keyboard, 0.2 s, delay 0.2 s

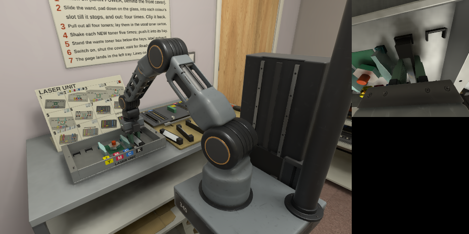R -214 469 823, 0 100 0, 81 0 59, 21. Base. Camera 495, -1 40 91, 100 4 0

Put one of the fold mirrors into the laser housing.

> z15
